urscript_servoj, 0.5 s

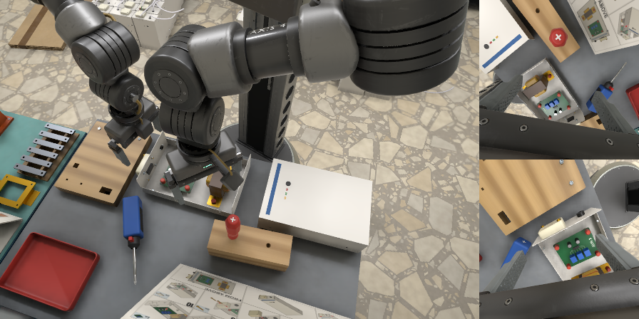R joints 93 -4 -114 85 -70 6 88, 492 -11 150, -1 -7 -100, -100 -2 1, 109. L joints 107 27 -117 105 -70 7 47, 520 224 237, 2 5 -100, 87 -49 0, 109. Torso joints 883. Base. Camera 708 425 794, -42 -28 -86, -56 83 0
servoj([1.6243, -0.0690, -1.9849, 1.4847, -1.2235, 0.0973, 1.5327]) # right
rq_move(3) # right
servoj([1.8631, 0.4642, -2.0487, 1.8360, -1.2144, 0.1298, 0.8287]) # left
rq_move(2) # left
set_torso([0.883])
set_base([0.000, 0.000, 0.0000])

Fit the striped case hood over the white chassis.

servoj([1.5312, -0.1505, -1.9820, 1.3645, -1.2311, 0.0595, 1.7458]) # right
servoj([1.9193, 0.6145, -2.0880, 1.7415, -1.2714, 0.1843, 0.8467]) # left
set_base([0.000, 0.000, -0.0001])
